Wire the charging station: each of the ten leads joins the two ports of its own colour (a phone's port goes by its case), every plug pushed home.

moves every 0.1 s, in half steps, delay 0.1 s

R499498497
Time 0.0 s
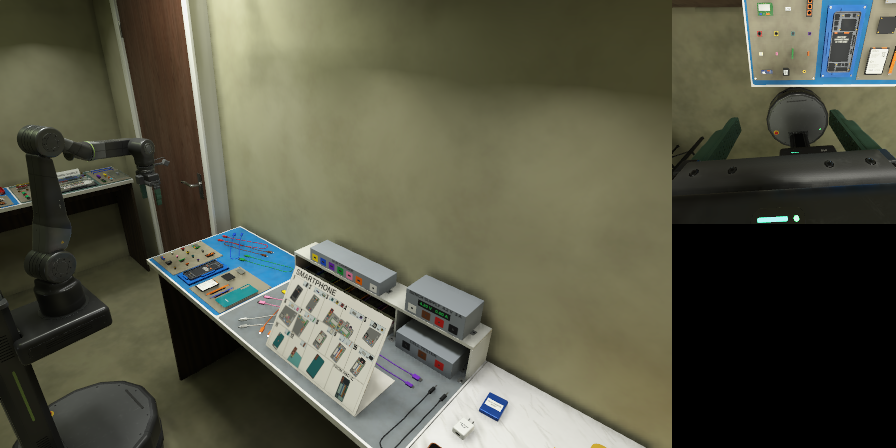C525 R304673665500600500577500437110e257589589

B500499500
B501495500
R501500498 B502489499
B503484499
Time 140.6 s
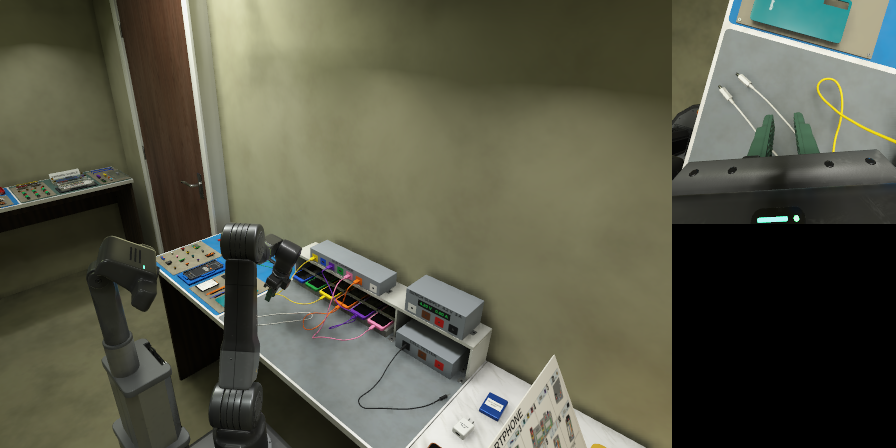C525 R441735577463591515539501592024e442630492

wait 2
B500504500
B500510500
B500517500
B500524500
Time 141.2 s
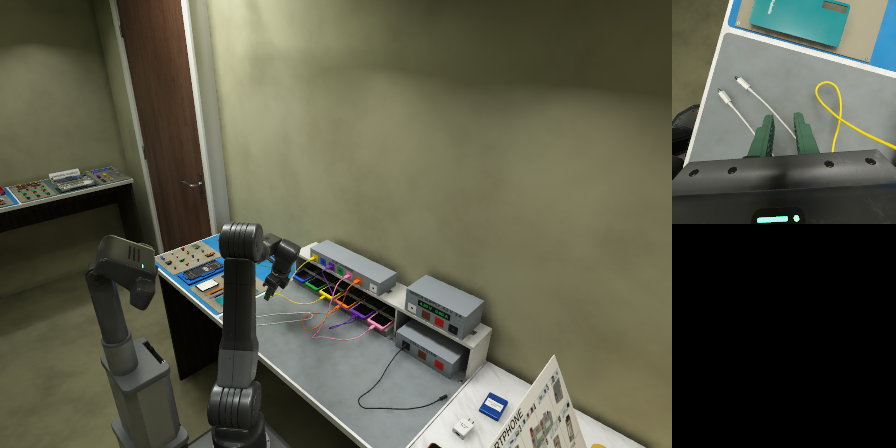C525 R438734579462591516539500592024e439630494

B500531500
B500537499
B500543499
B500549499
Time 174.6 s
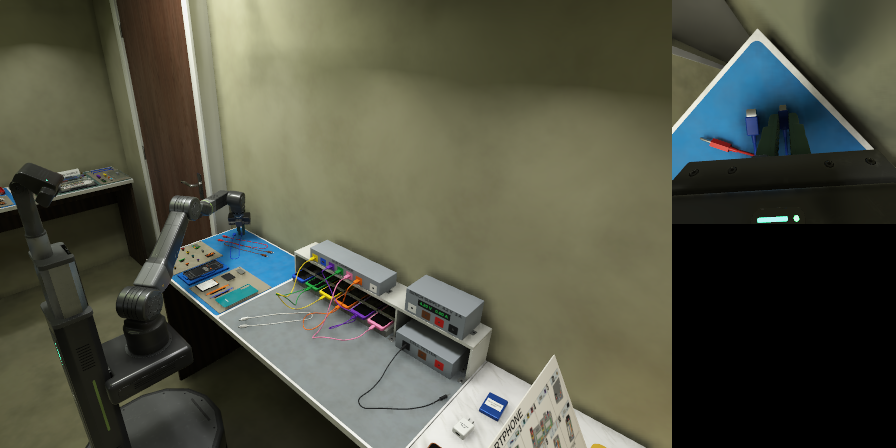C525 R377752747497596526600500509011e345673647

R512408470494514498500
R516396461493518497500
R519392452490522498500
R521390448492524499500
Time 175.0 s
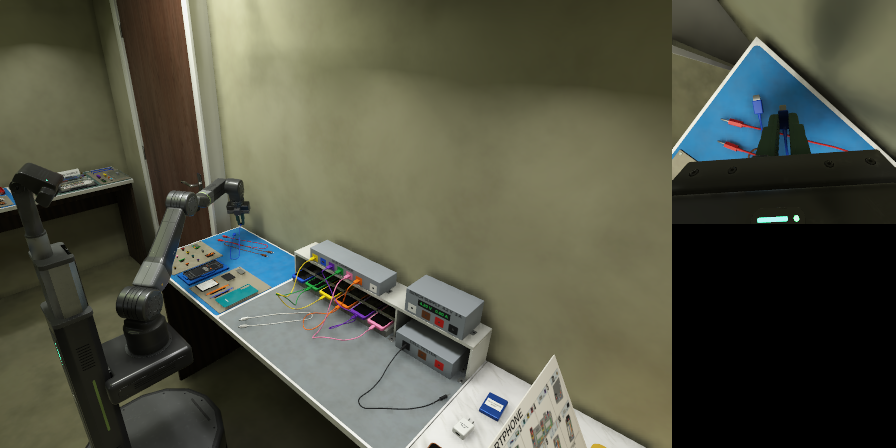C525 R379733741501597523600499501011e344665642

R521390448494524500500
R522390446496524500500
R520392445497524501500
R519390447501524503500
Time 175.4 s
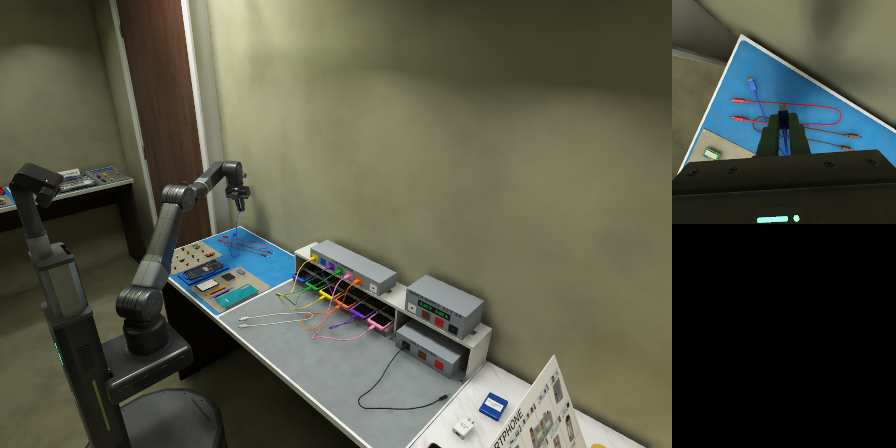C525 R383709730505598517598498482011e345656635

R518390451506524502500
R515388457513522501500
R509384461519520501500
R506382468527518498500
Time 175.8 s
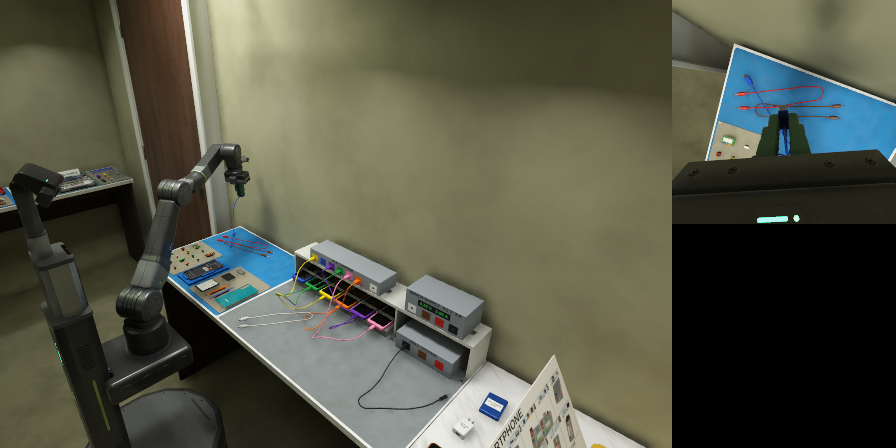C525 R387685720507598521594501465011e345648625

R505382472532518496500
R502380473532516496500
R500380474533516494500
R498382473535516495500
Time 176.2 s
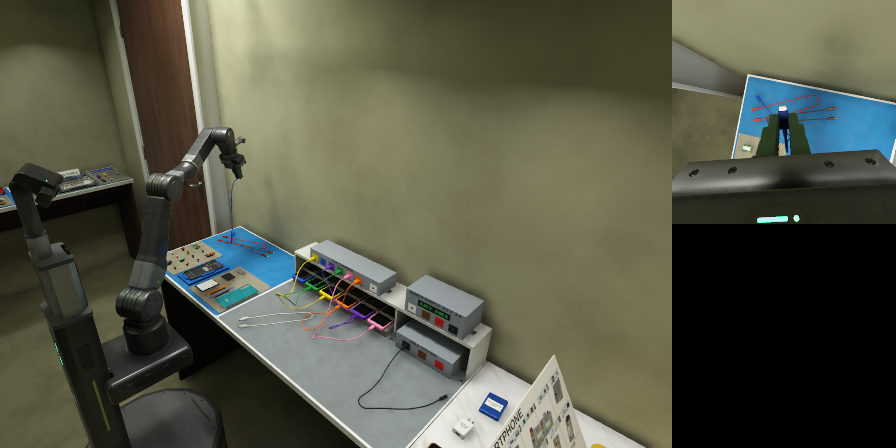C525 R388659714513590541588508453011e342637612

R495380470534514496500
R494382467535512499500
R492384467535512499500
R490382461535510499500
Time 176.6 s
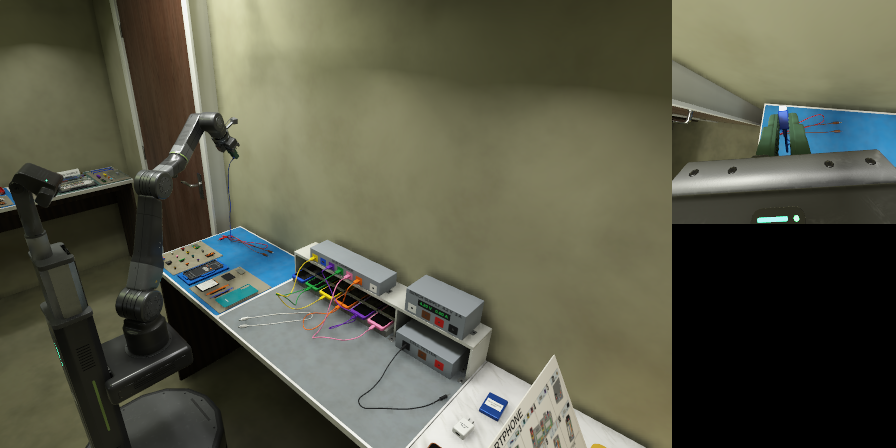C525 R387633708521577561583519447011e338630599

R487382462536508497500
R487384462535508495500
R487386462532506491500
R488396465528504490500
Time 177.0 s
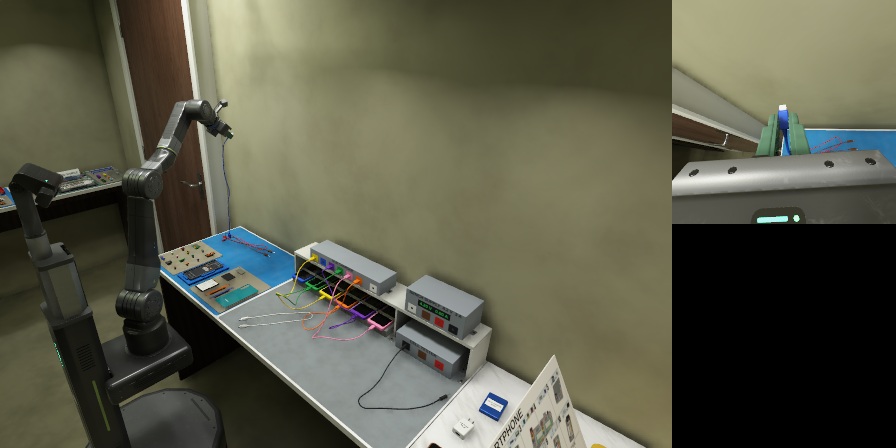C525 R385607700527558577579532448011e335625587

R490408470525504491500
R493422475519504490500
R493438480515502491500
R495456485511502494500
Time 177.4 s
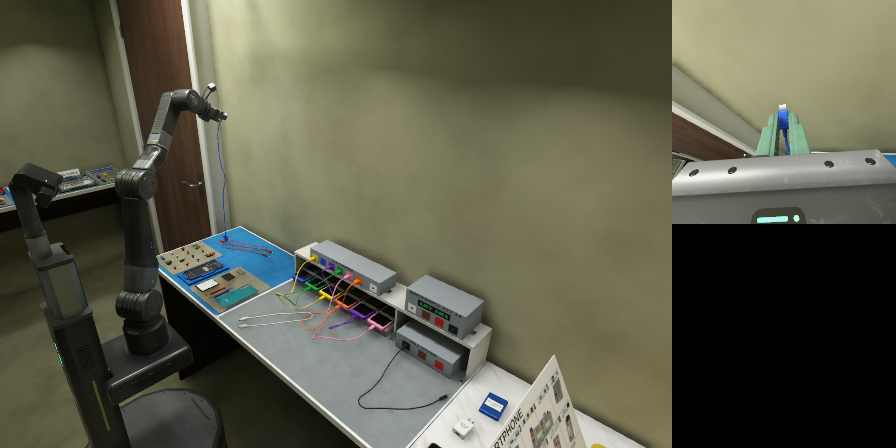C525 R383586693534541585580535452011e333624582

R497470490508500497500
R499484493503500497500
hold
hold
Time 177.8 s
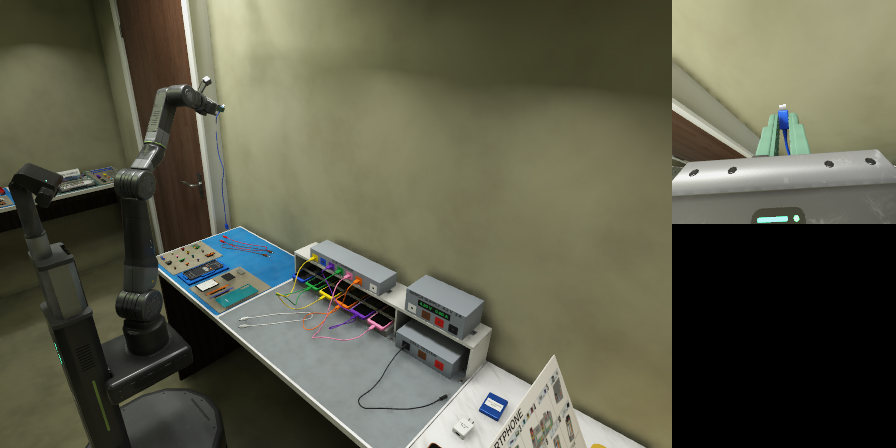C525 R382579691535534587581535453011e332623581

hold
R501500498
hold
R500502500
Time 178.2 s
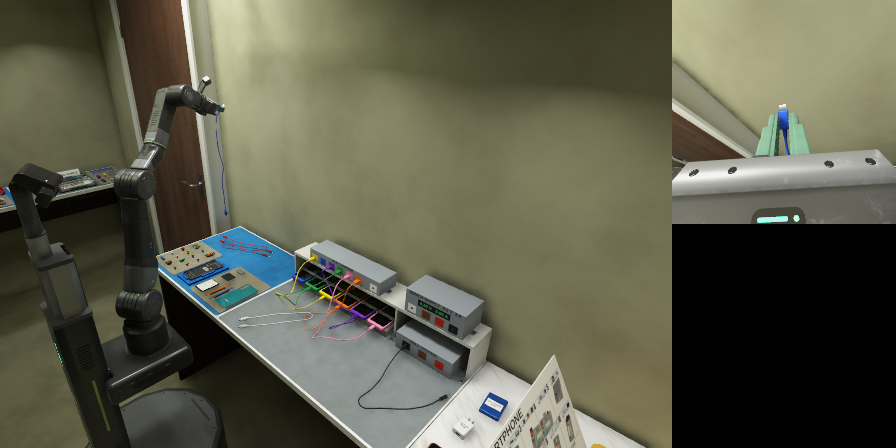C525 R382579691536534587581535453011e332623581

hold
hold
hold
hold
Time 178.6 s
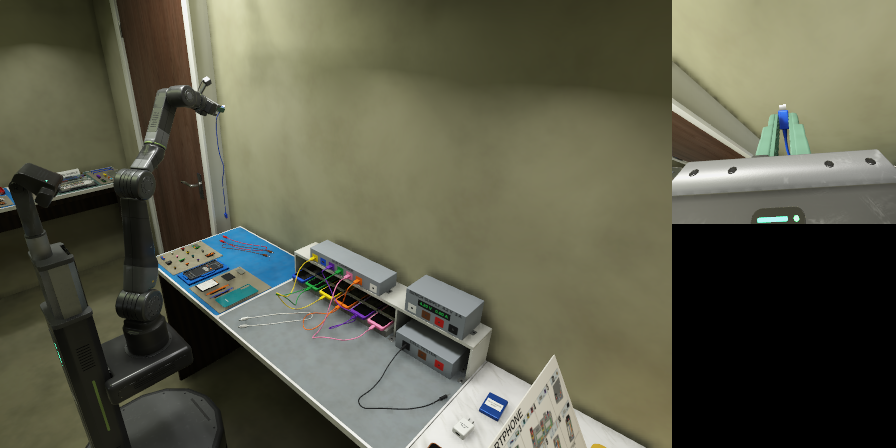C525 R382580692536534587581535453011e332623581

hold
hold
hold
hold
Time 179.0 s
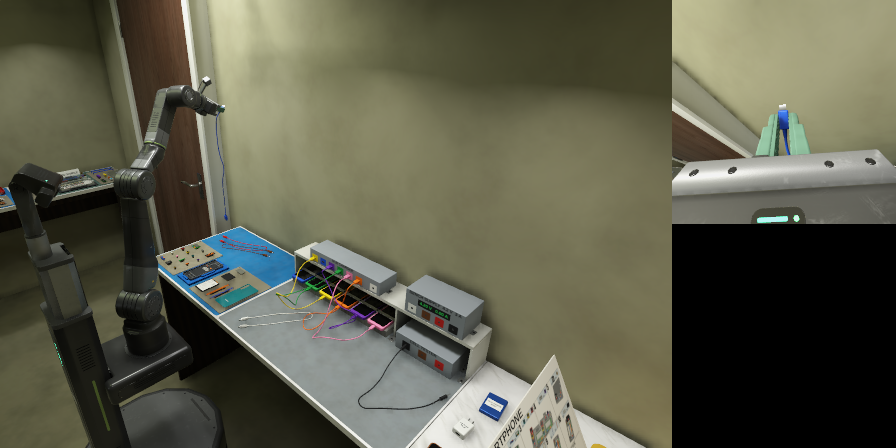C525 R382580692536534587581535453011e332623581

hold
hold
hold
hold
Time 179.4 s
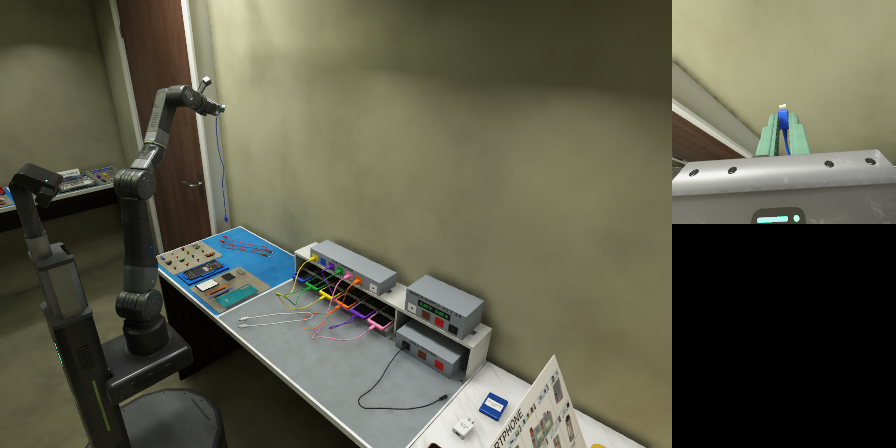C525 R382580692536534587581535453011e332623581

hold
hold
hold
hold
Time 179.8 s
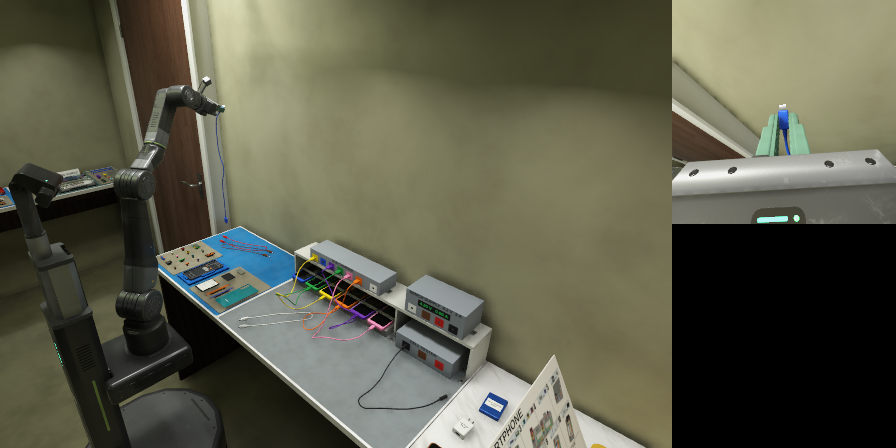C525 R382580692536534587581535453011e332623581

hold
hold
R508512486494502504500
R516528470486504507500
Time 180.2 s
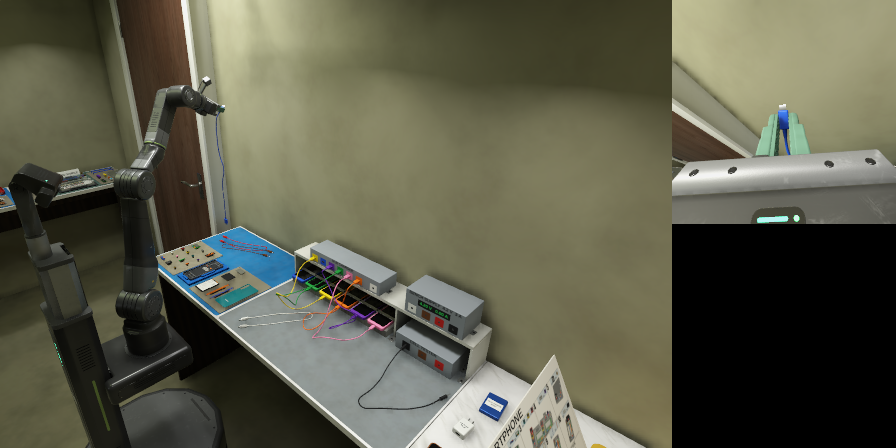C525 R382580691536535587581535453011e332623581

R527546455476504512500
R534562443466506514500
R539574436461506512500
R541574430456504508500
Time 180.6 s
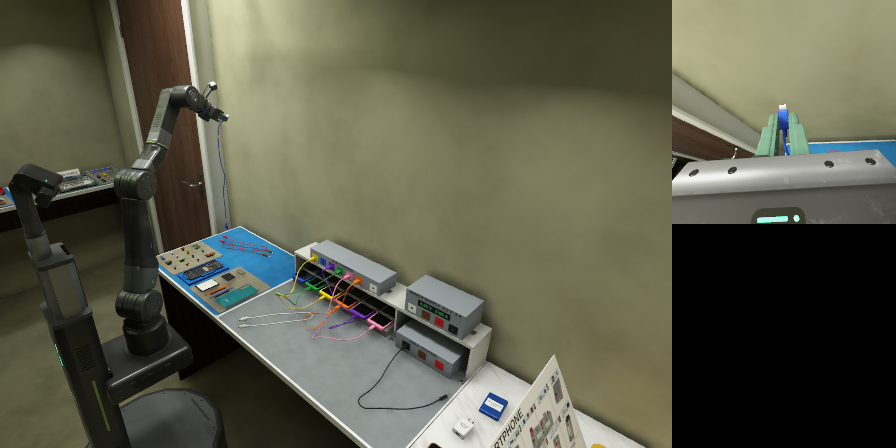C525 R388590683535552578577532444011e334623579

R549568416455504505500
R558558405454504501500
R566534391463506496500
R570514384472506495500
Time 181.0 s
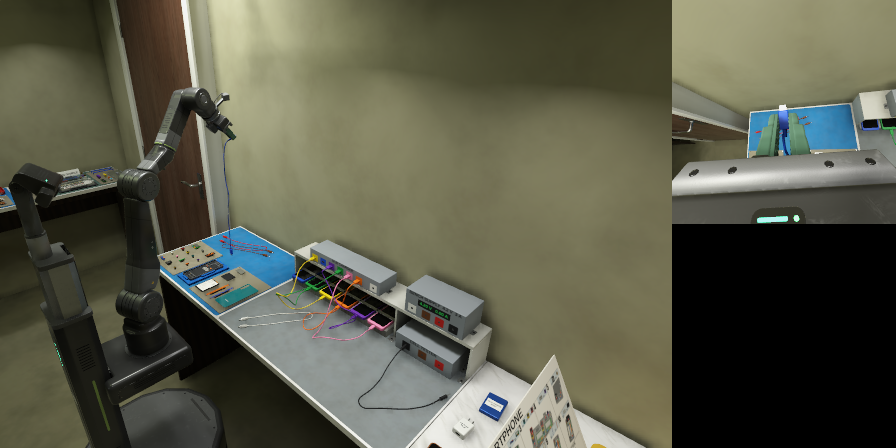C525 R399605665535575556574515434011e337623579

R571502378477506493500
R573500378480506490500
R574498381483508489500
R574498381484508487500
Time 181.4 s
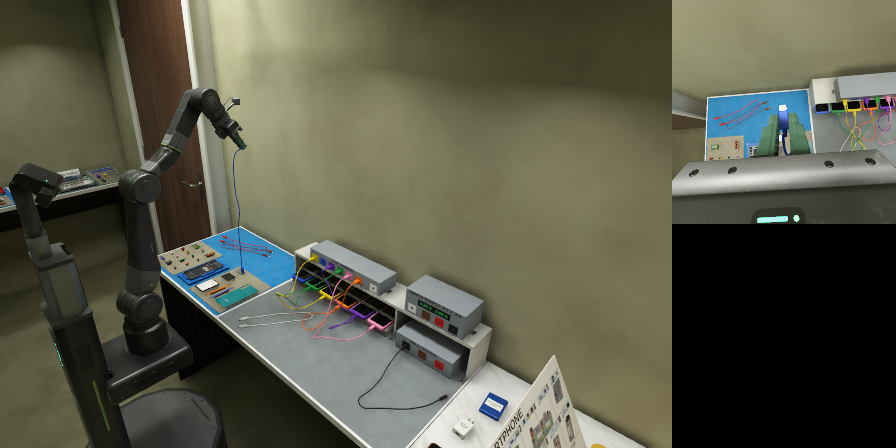C525 R415607639541582540572498430011e339622573

R574498381484506487500
R573498378483506489500
R575498379483508489500
R574498381482508486500
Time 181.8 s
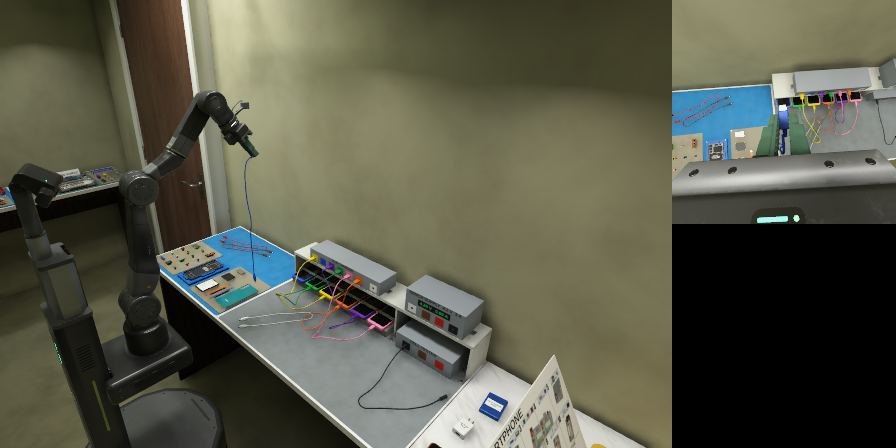C525 R431607613549583528568484428011e342622568

R574498381483506484500
R574502381484506485500
R572520385484506491500
R569544392484506498500
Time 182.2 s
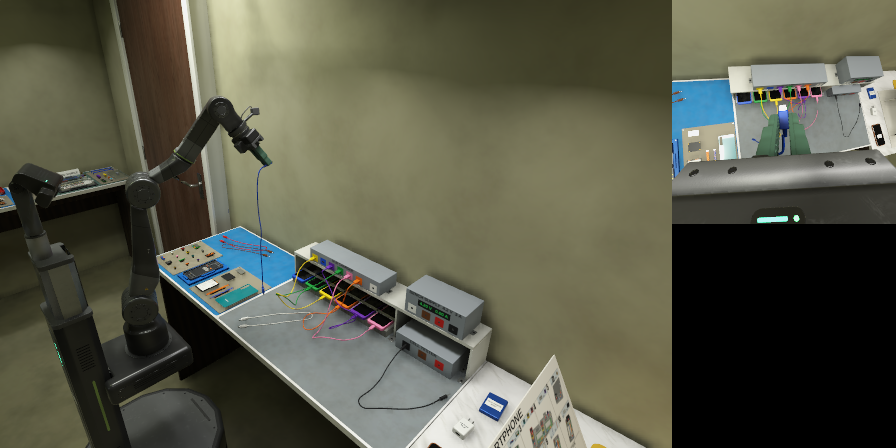C525 R447607587558580516562469428011e346622565

R562572404485504509500
R551594417486504518500
R539610436490504524500
R521618459493502527500
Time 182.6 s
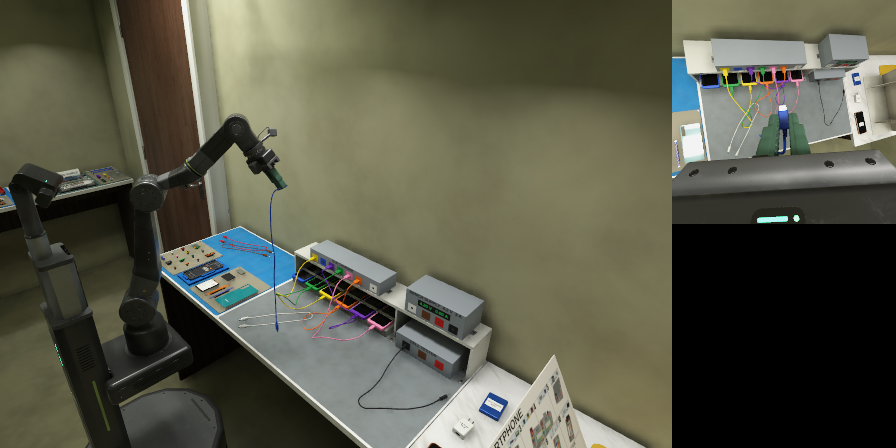C525 R461622565553585505562466430011e353624562

R486614503501500524500
R453608546508498518500
R436600569511498515500
R434598573513498516500
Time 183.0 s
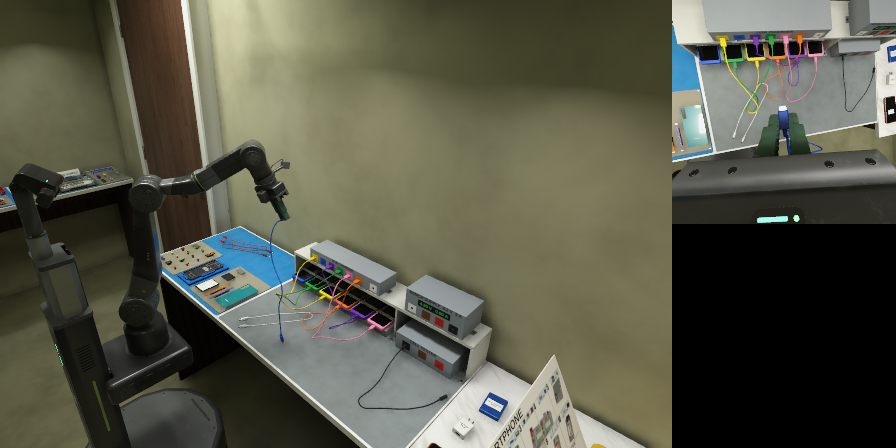C525 R457651567535593507568479430011e346622561

R436598573516496515500
R438598574514496514500
R450602577512498513500
R468606580511498511500
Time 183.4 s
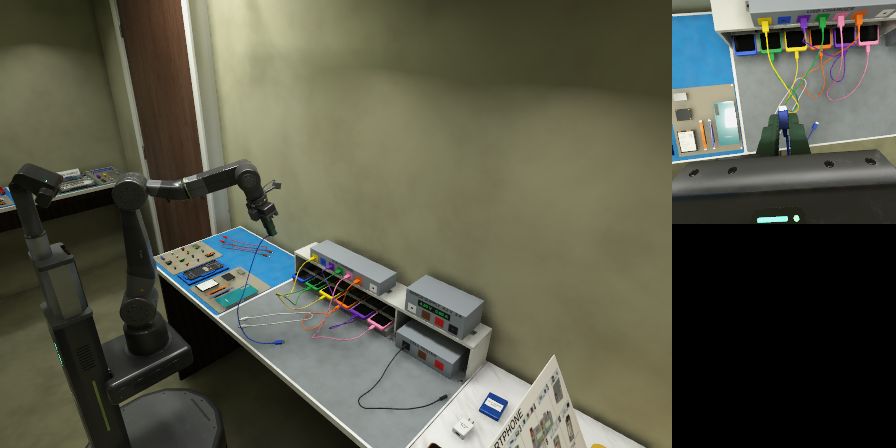C525 R445671581526595516571492430011e338621560

R496606578506498507500
R520606579503498503500
R533608578
R534610572
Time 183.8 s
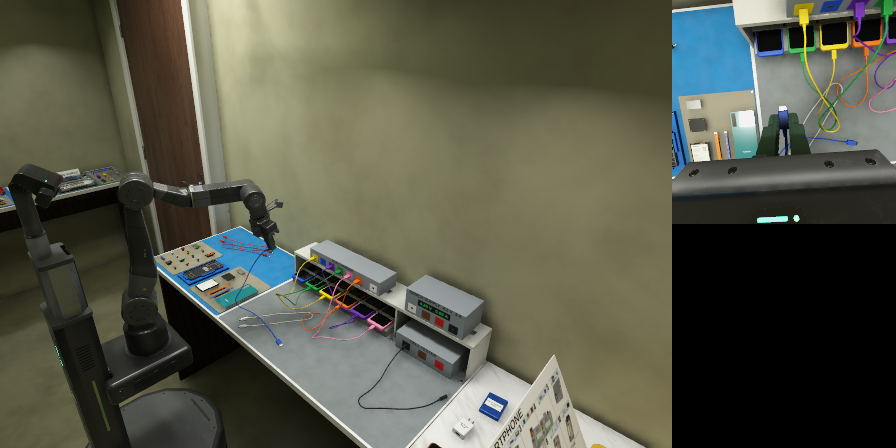C525 R443695599520596520572500430011e344622564

R527618556
R520626541
R515626528
R513616522
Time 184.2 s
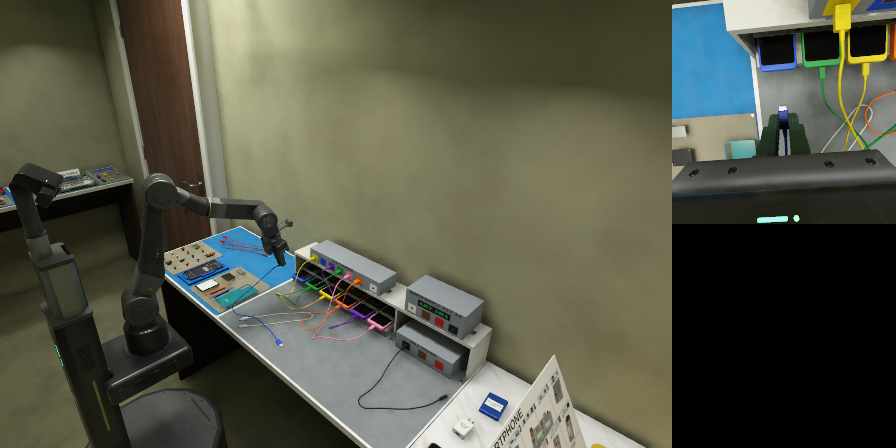C525 R450721612520596521572500431011e358626573

R520592525
R529566531
R526540528
R520520521
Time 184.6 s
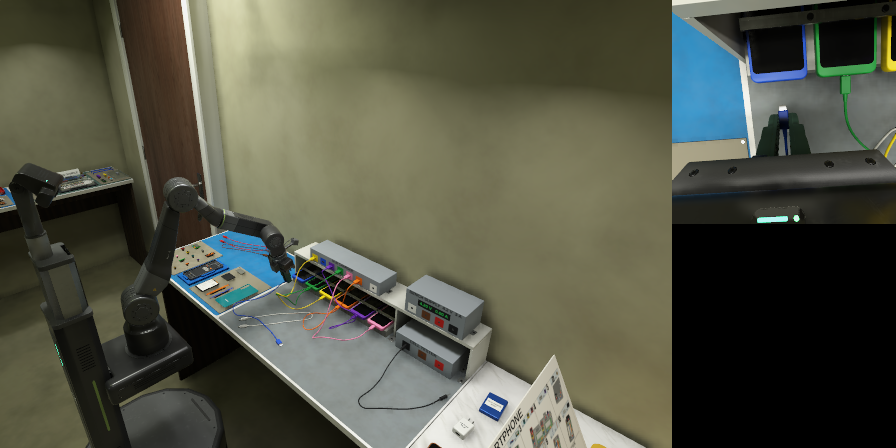C525 R454743618520596521572500431011e371633582

R509506510
R501502503
hold
R498498499
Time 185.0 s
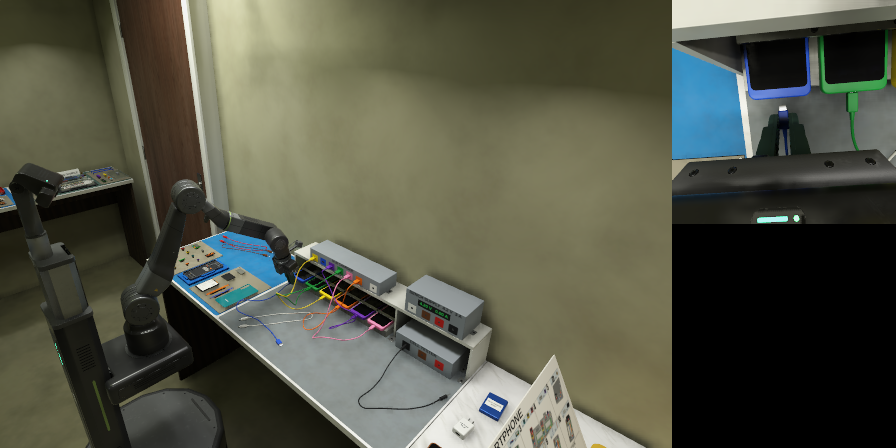C525 R457746621520596521572500431011e374635584

hold
hold
R498496499
R496496500
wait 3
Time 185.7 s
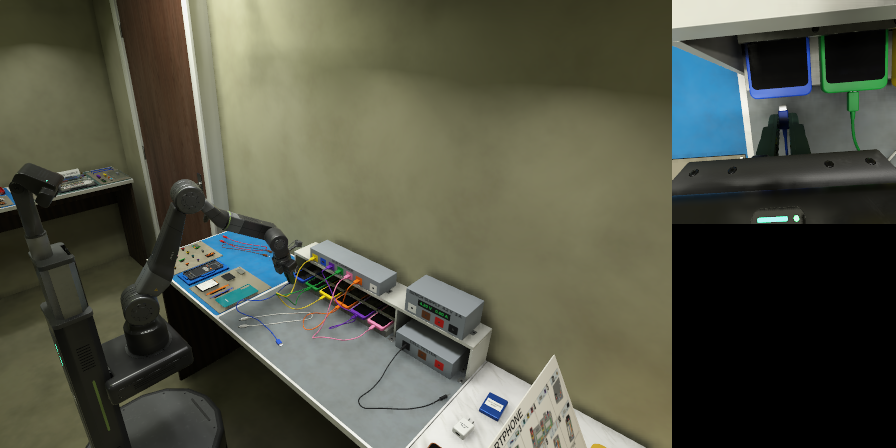C525 R457746621520596521572500431011e374635584

R500498500
R503500503
R504500506501500498500
R503500508
R504498506
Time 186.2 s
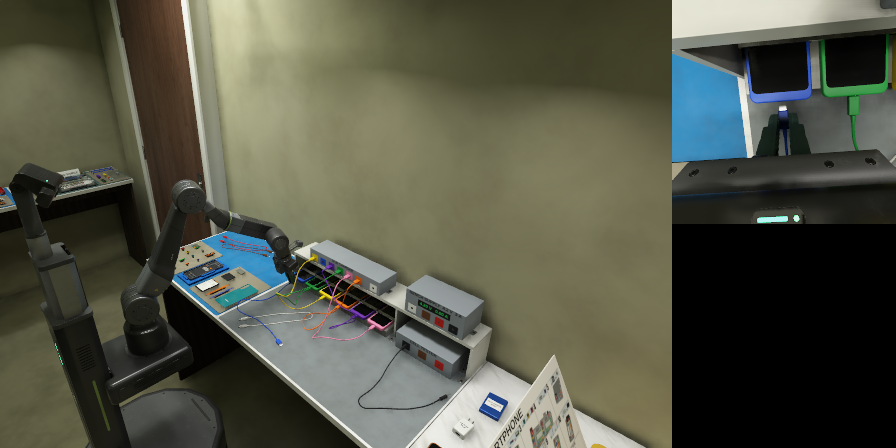C525 R458746622521596521572500431011e374636585

R506498507
R506498507
R507498509
R509498510
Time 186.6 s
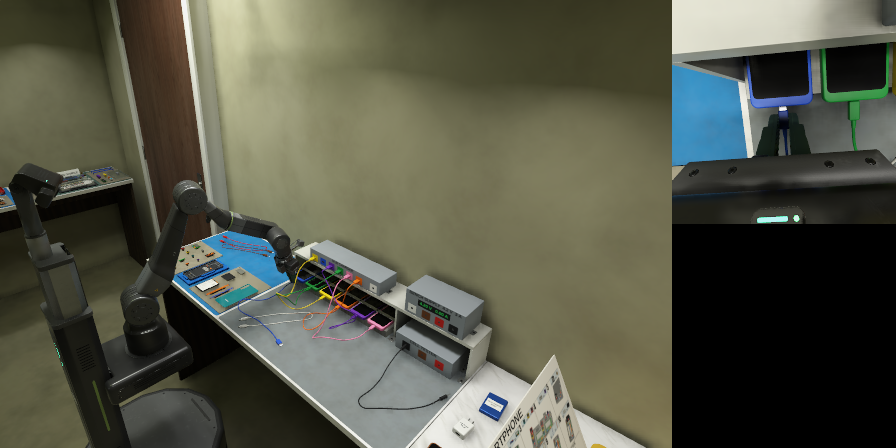C525 R459746623520596521572500431011e375636586

R511498511
R513498512
R512498513
R516498515
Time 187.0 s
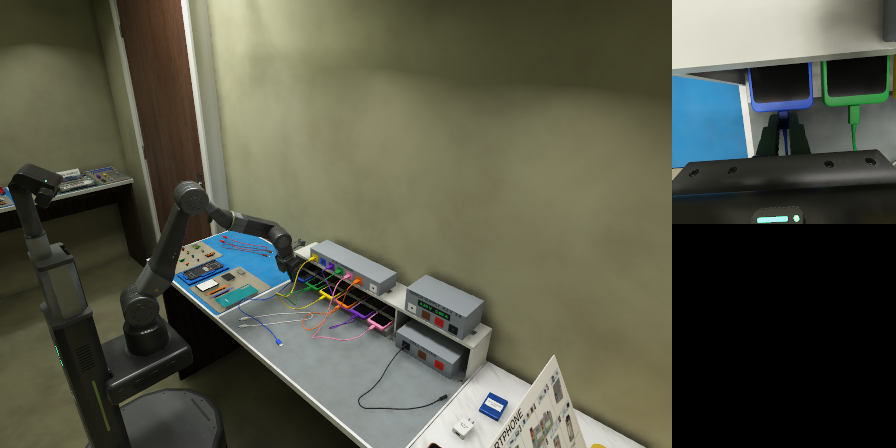C525 R460746624519596520572500431011e376637587

R519498518
R501500503501500498500
R501500503503500497500
R501500503503500497500
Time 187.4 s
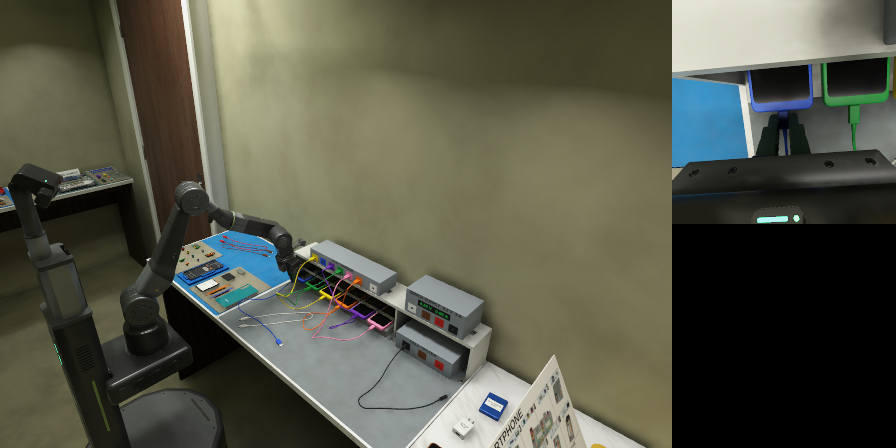C525 R460746624519596520572500430011e376637587

hold
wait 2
R500498500503500497500
R498498499
R496498499
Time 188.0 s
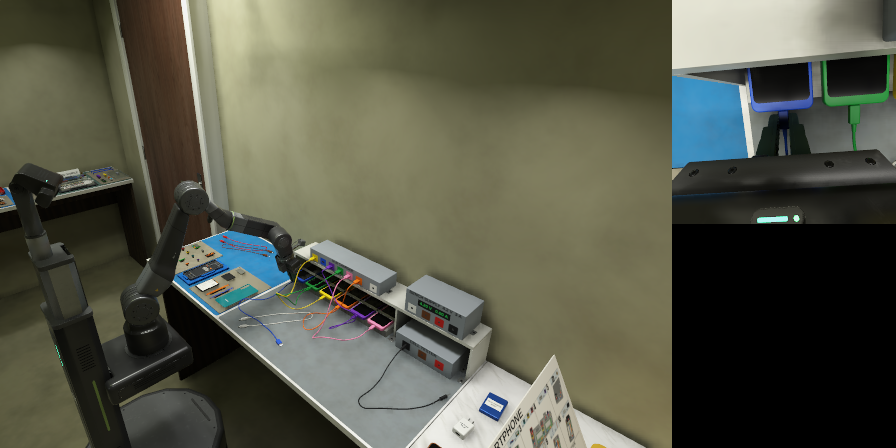C525 R460746624519596521572500430011e376637586

R496498499501500498500
hold
hold
R496498499500500500513
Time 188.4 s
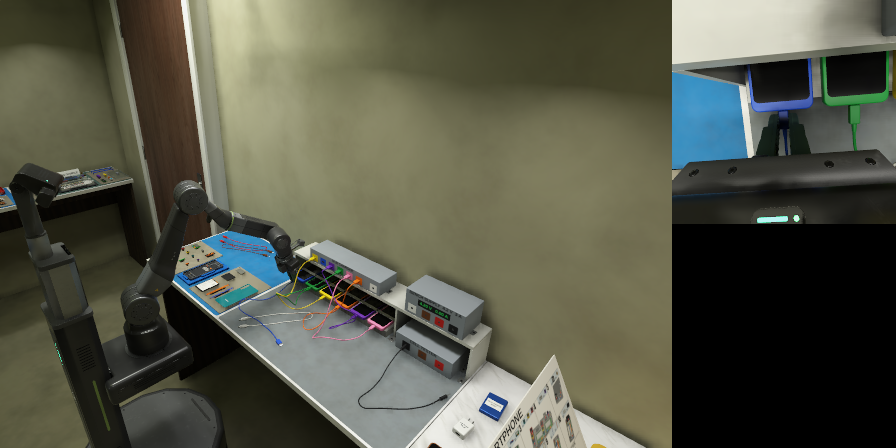C525 R460746624521595521572500430011e376637586

hold
hold
hold
hold
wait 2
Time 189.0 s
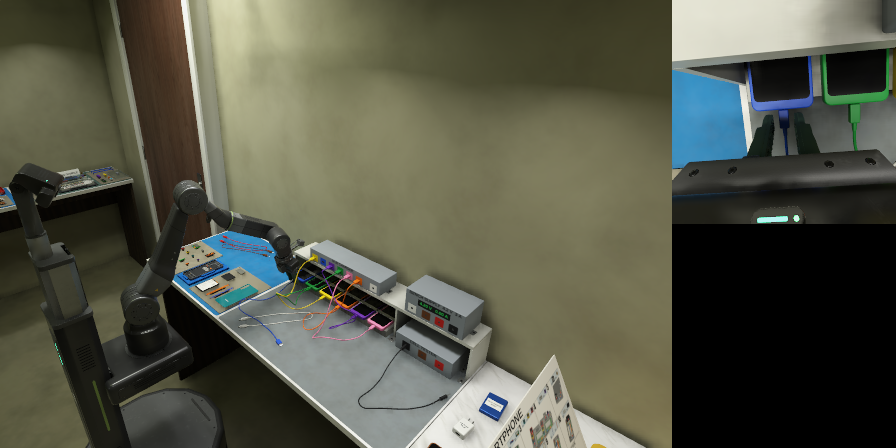C525 R459746624521595521572500430024e375636586

hold
R489482489
R482460480
R479428477500502500500
R483406478500506500500
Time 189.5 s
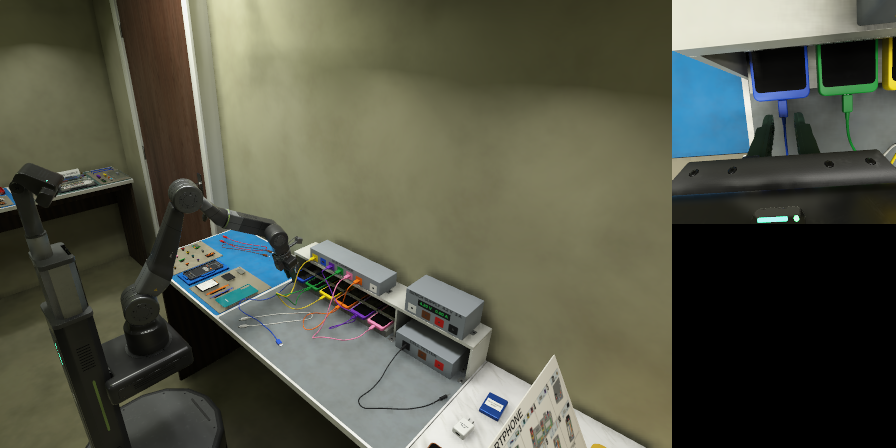C525 R457740621521595521572500430024e372634584

R490392481500506500500
R497390486499506502500
R498402488499508502500
R498420484500510500500
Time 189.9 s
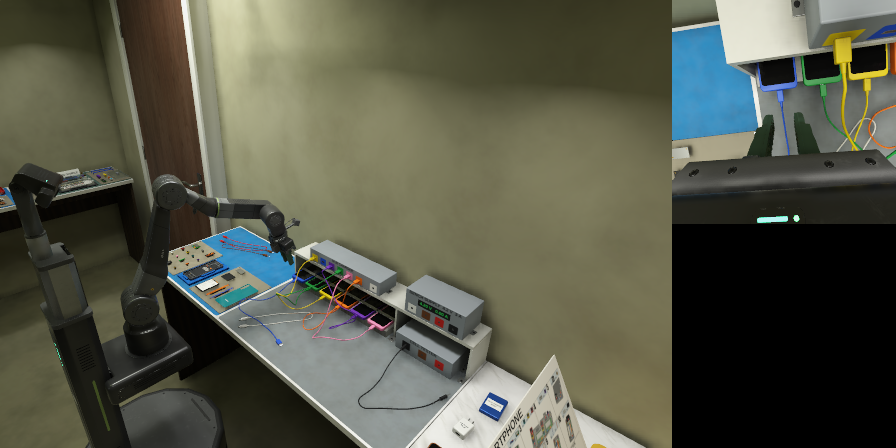C525 R456717617521596520568500427024e362628577

R498454462500522500500
R496486440500538500500
R496512419499550502500
R496526408499556502500
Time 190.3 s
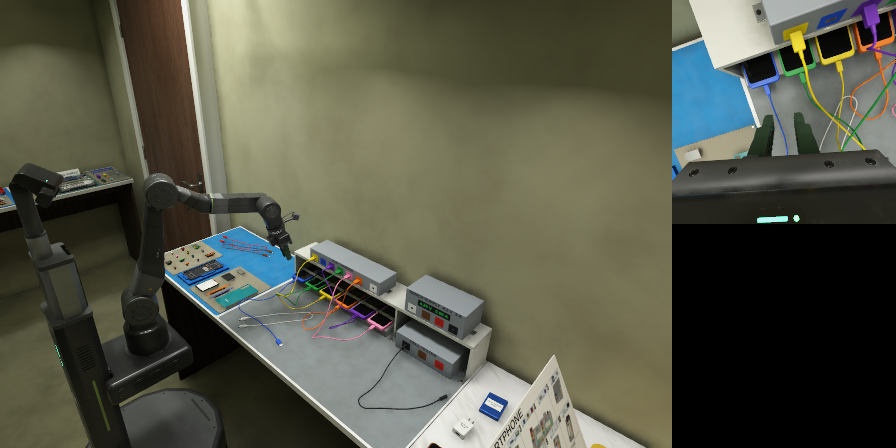C525 R455709607525596515550501414024e357626572

R498538402497560501500
R496546402498562499500
R496550403500562500500
R496550403499560502500
